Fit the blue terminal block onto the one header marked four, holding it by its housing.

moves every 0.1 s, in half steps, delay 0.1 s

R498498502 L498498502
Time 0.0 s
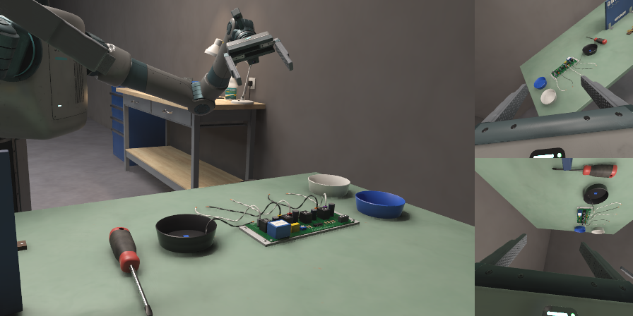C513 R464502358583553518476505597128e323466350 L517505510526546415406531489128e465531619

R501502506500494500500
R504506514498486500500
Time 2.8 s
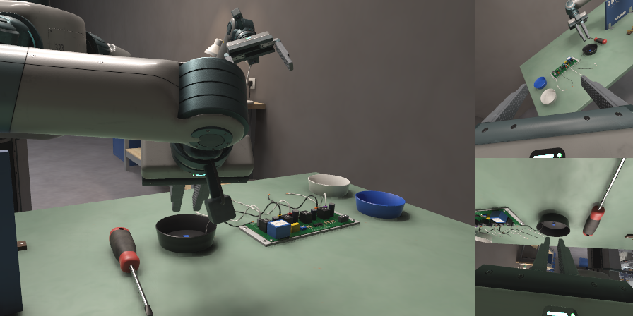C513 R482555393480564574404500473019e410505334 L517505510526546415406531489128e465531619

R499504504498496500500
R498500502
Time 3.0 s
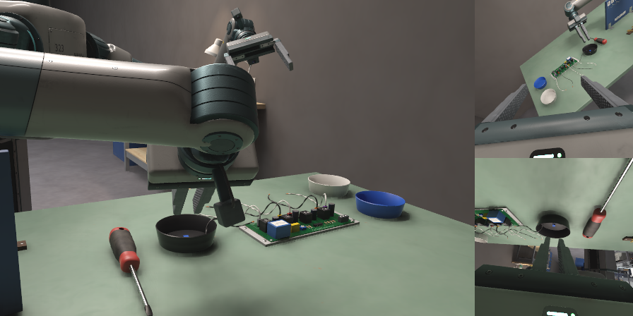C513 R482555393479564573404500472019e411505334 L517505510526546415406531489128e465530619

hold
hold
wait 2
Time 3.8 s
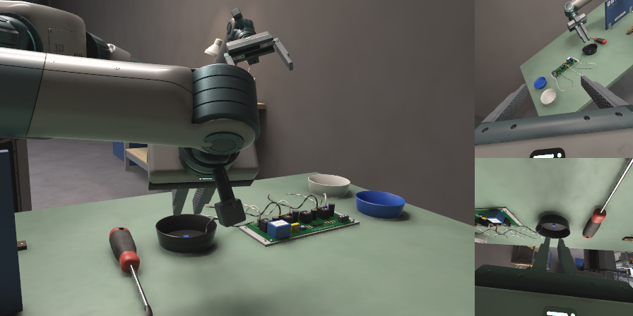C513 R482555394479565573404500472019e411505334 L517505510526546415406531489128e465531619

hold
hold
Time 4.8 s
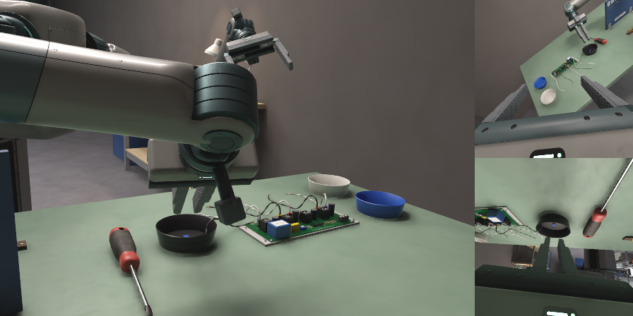C513 R482555394479564573404500472019e412499334 L517505510526546415406531489128e464531619

Re510470503 Le502500498
Re511470505
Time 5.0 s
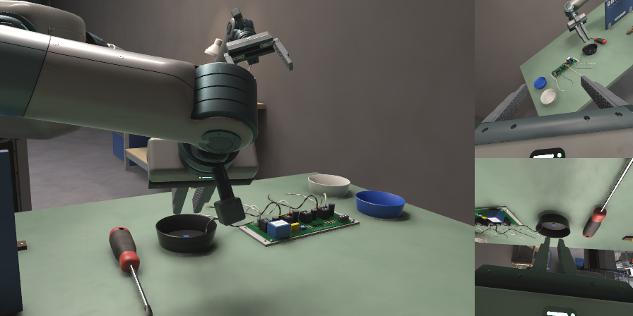C513 R482555394479564573404500472019e412496334 L517505510526546415406531489128e464530619

Re513470506
Re515468506
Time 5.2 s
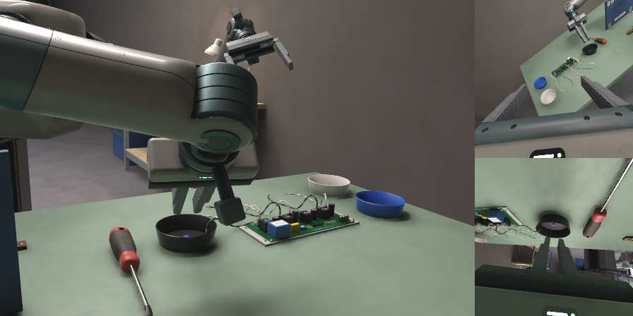C513 R482555394479564573404500472019e413494334 L517505510526546415406531489128e464530619

Re513464506
Re513466506
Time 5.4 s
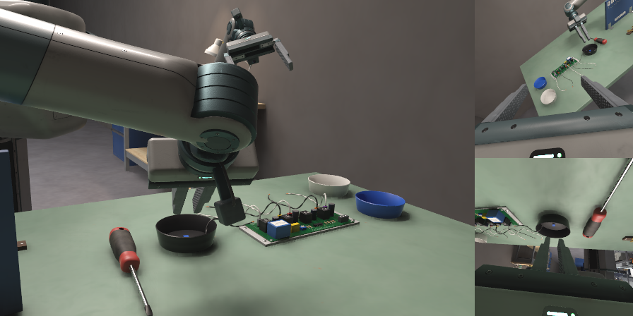C513 R482555394479564574404500472019e413491335 L517505510526546415406531489128e464530619

Re515464508
hold
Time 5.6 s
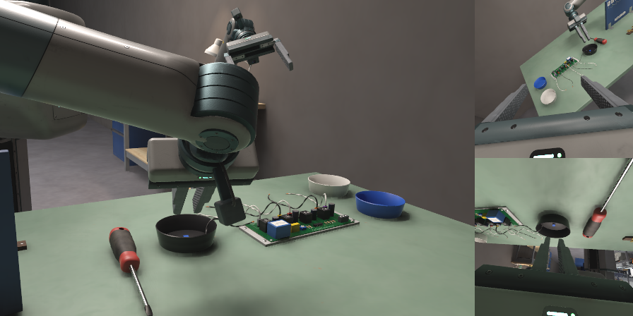C513 R482555394479564574404500472019e414488335 L517505510526546415406531489128e464530619

hold
hold
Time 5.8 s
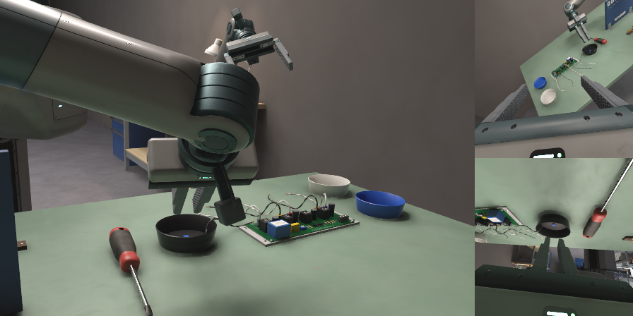C513 R482555394479564573404500473019e414487335 L517505510526546415406531489128e465531619

hold
hold
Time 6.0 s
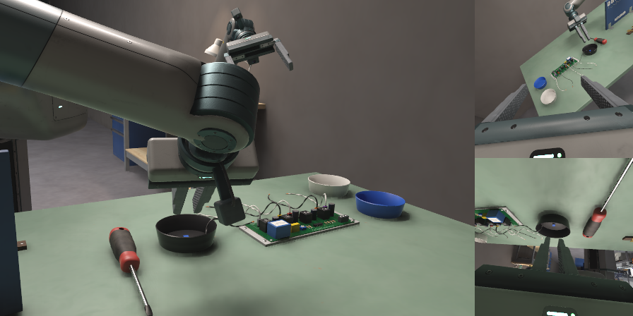C513 R482555394479565573404500472019e415487335 L517505510526546415406531489128e465531619

R497512508500498500500
R498526514500494500500e519518505
R497542523500492500500e527522508
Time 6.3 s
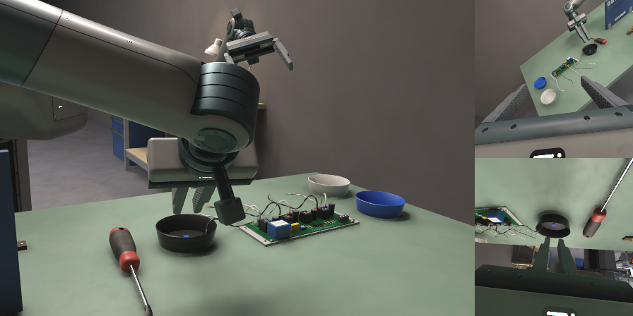C513 R482556394478564573404500471019e415487336 L517505510526546415406531489128e465531619

R496548527500492500500e530518510
R494552527e530516510
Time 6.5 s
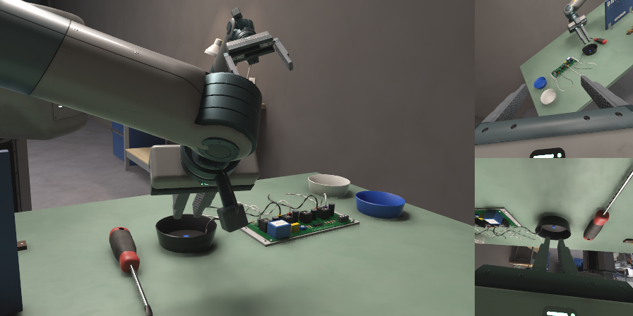C513 R482560396476564573405500469019e418489336 L517505510526546415406531489128e465530619

R494548527e521518507
R493542523e515526504
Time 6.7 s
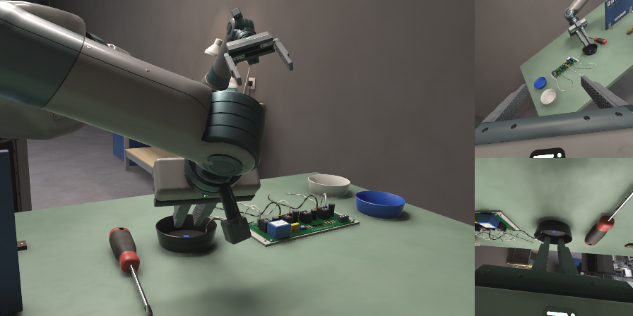C513 R482564398475564573405500468019e419490337 L517505510526546415406531489128e465530619

R495532519e510526503
R496522515
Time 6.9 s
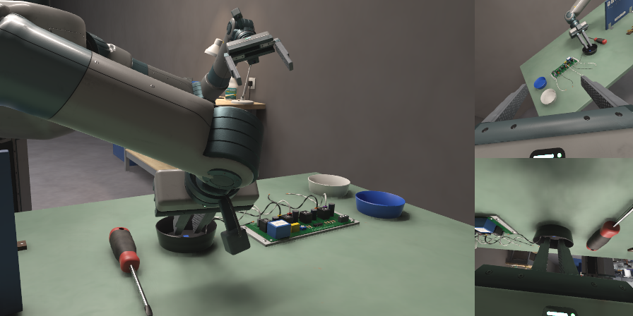C513 R481567400475564572405500468019e420493337 L517505510526546415406531489128e464530619

R497514510
R497508507
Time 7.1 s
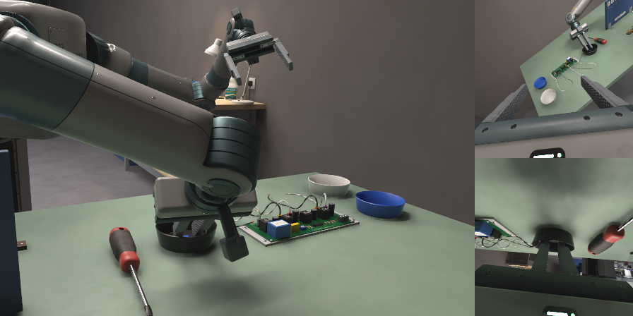C513 R481570401475564572405500468019e420494337 L517505510526546415406531489128e464530619

hold
hold
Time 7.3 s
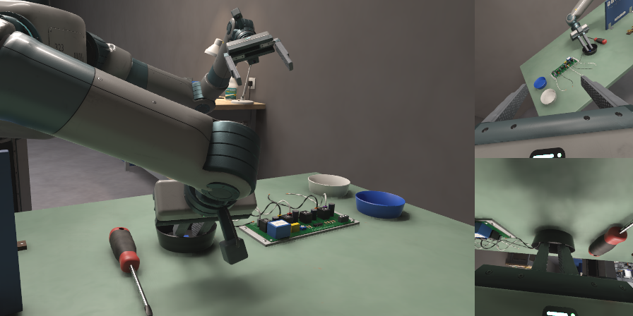C513 R481570401475564573405500468019e420494337 L517505510526546415406531489128e464530619

hold
R498500500
R498498500500500500481
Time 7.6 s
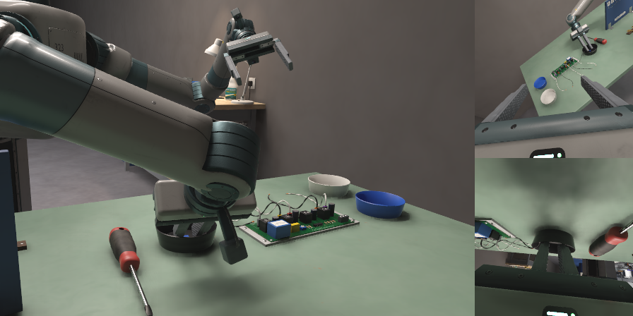C513 R481570401475564573405500468019e420494337 L517505510526546415406531489128e464530619

hold
hold
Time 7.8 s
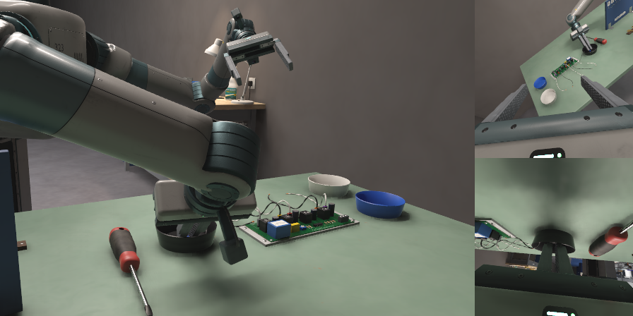C513 R481570401475564573405500468007e420494337 L517505510526546415406531489128e464530619

hold
R498496502
R498486502
R498474502
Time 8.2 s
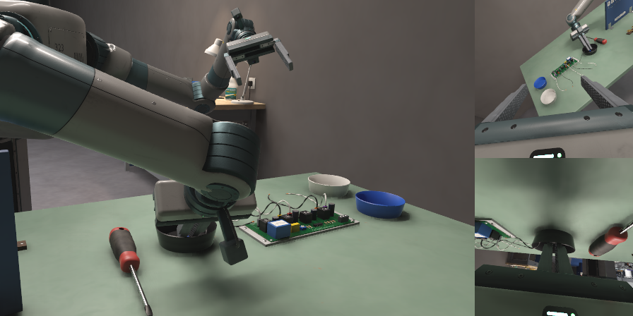C513 R481570401475564573405500468007e420494337 L517505510526546415406531489128e464530619

R501452504
R503434504
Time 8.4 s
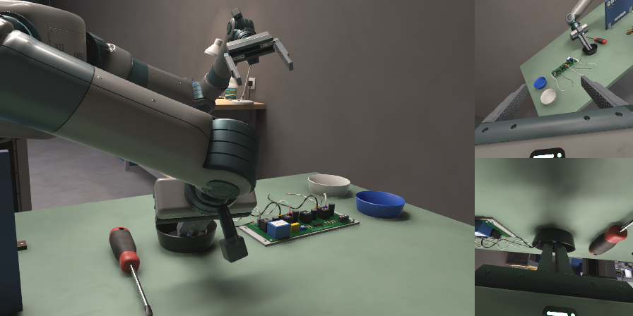C513 R481568401476564573405500468007e419493337 L517505510526546415406531489128e464530619

R505432507
R507440509
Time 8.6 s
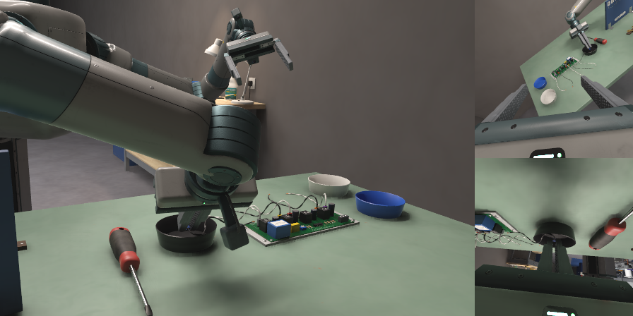C513 R481562401476564573405500468007e418492336 L517505510526546415406531489128e464530619

R505460507
R503478506
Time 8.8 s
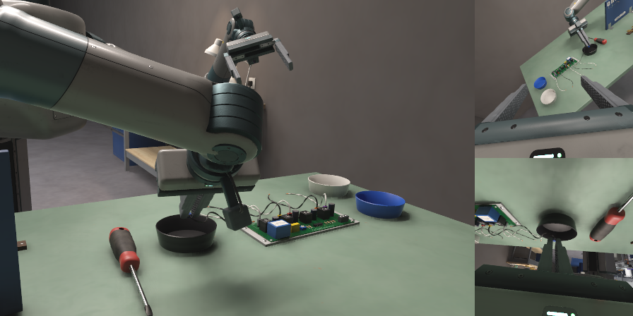C513 R482558402476564573405500468007e418491336 L517505510526546415406531489128e464530619

hold
hold
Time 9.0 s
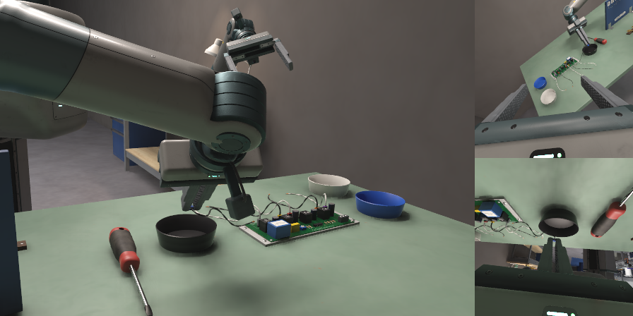C513 R483556402475564573405500468007e418490336 L517505510526546415406531489128e464530619

hold
R505496507491498495500e513484506
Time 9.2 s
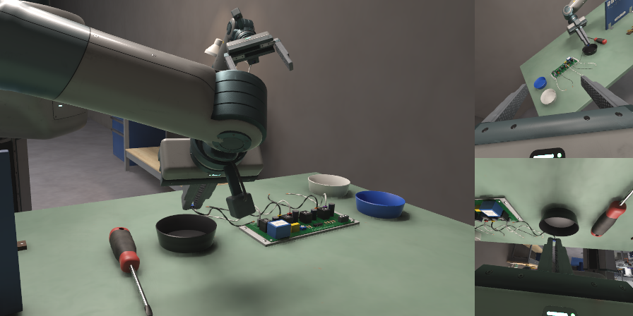C513 R483556402475564573405500468007e418490336 L517505510526546415406531489128e464530619

R514494512483498492500
R527490522470496486500
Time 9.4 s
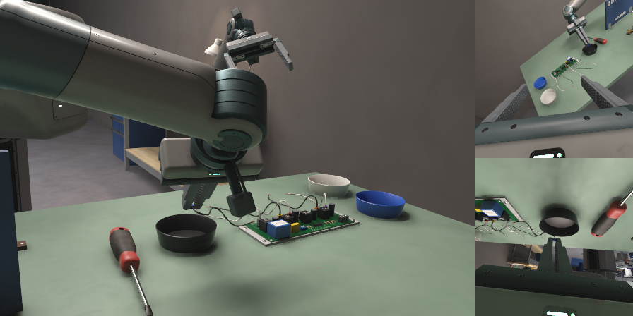C513 R484556403476568569405500467007e419489337 L517505510526546415406531489128e464530619

R539488531461496481500
R546488540456494478500
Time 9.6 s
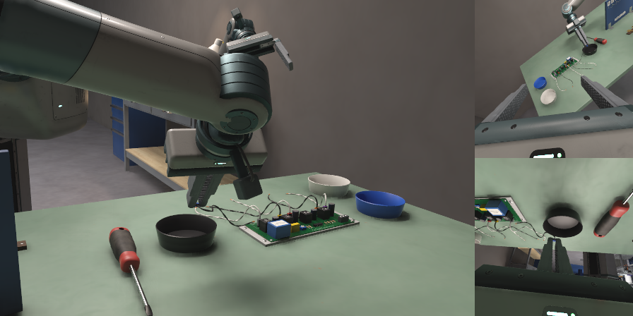C513 R486555405478574563406501466007e421486338 L517505510526546415406531489128e464530619

R551488545454494478500
R555490549454494476500
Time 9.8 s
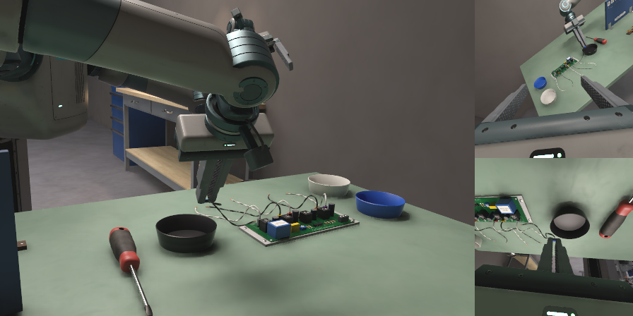C513 R491555409483585550407502464007e425482340 L517505510526546415406531489128e464530619

R558492552452494476500
R560494554452494476500e582432563
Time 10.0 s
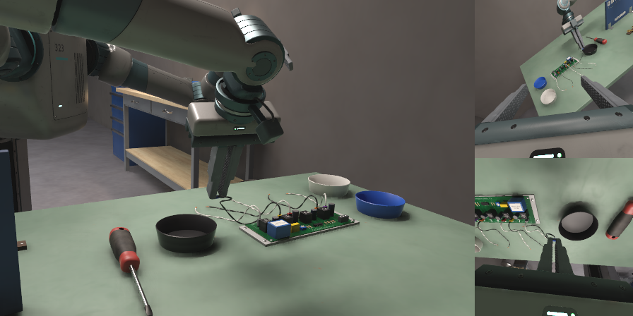C513 R495554412486590542407503462007e430478344 L517505510526546415406531489128e464530619

R562494556452494476500e587432573
R562496556454494476500e591430584
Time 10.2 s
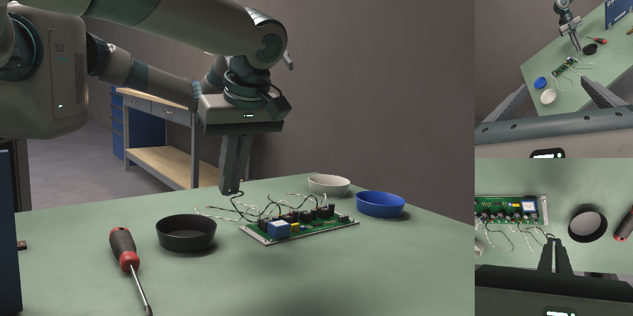C513 R501554417492596526408504460007e437472349 L517505510526546415406531489128e465530619

R564498556454494476500
R564500552454494476500
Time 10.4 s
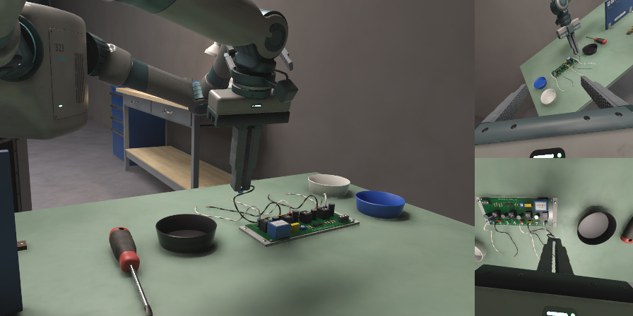C513 R507554422498599513409504458007e444467356 L517505510526546415406531489128e464530619

R564500550454494476500
R561502546454494476500
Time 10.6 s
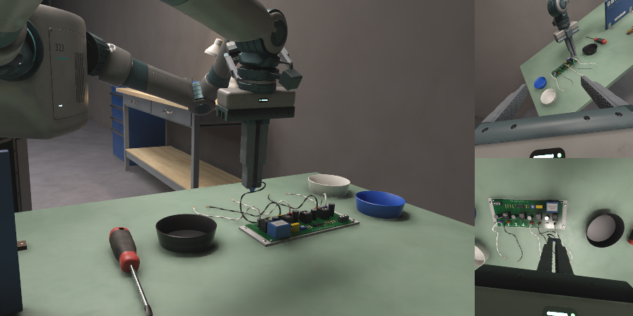C513 R512554425504600501410504456007e451462364 L517505510526546415406531489128e464530619

R558504542454494478500e582478610
R558506536452494476500e578488610
